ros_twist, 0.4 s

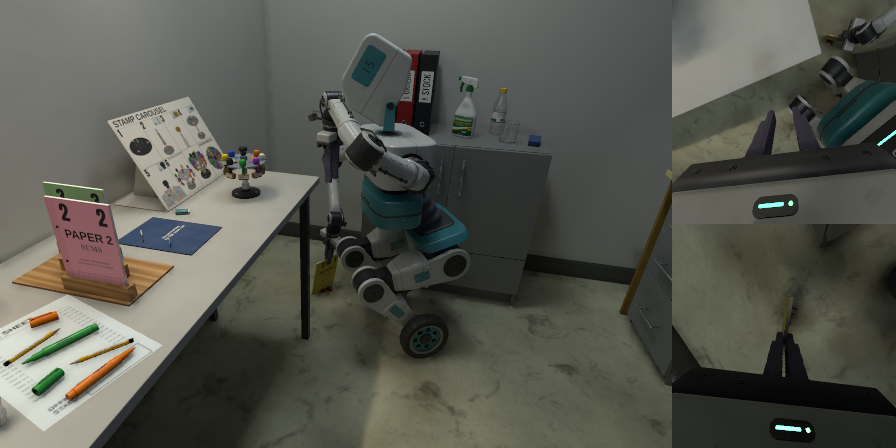R 212 -328 197, 9 -16 -98, -48 86 -19, 5. L 306 94 803, 0 -1 -100, -67 -74 0, 32. Base. Camera 645 1451 1313, -23 -87 -44, -97 25 2

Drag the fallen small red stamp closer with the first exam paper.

right_twist: {linear: {x: -0.008, y: 0.010, z: 0.000}, angular: {x: 0.01, y: 0.00, z: -0.01}}
right_gripper: {position: 0.000}
left_twist: {linear: {x: 0.000, y: 0.000, z: 0.000}, angular: {x: 0.00, y: 0.00, z: 0.00}}
left_gripper: {position: 0.032}
cmd_vel: {linear: {x: 0.000, y: 0.000}, angular: {z: 0.000}}
